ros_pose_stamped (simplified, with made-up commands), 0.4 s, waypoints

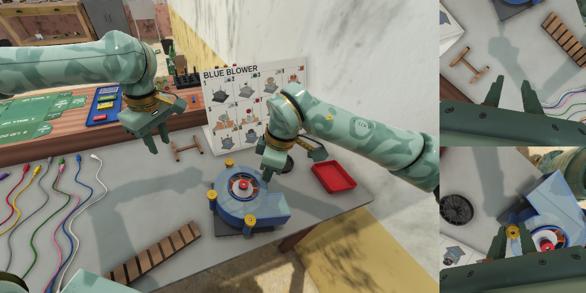R 457 -36 136, 0 0 -100, -99 13 0, 23. L 422 258 206, 0 0 -100, -96 26 0, 34. Base. Head 15 46. Camera 155 21 526, 67 18 -72, 26 -97 0
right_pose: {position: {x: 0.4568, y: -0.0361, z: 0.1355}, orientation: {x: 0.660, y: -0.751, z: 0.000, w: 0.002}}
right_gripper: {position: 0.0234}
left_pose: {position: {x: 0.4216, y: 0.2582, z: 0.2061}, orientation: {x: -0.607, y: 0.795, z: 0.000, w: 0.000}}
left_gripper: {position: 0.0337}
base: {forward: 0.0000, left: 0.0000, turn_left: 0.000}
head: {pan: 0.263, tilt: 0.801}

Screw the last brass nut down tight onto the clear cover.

right_pose: {position: {x: 0.4569, y: -0.0349, z: 0.1350}, orientation: {x: 0.435, y: -0.901, z: 0.000, w: 0.002}}
right_gripper: {position: 0.0004}
left_pose: {position: {x: 0.4215, y: 0.2582, z: 0.2062}, orientation: {x: -0.607, y: 0.795, z: 0.000, w: 0.000}}
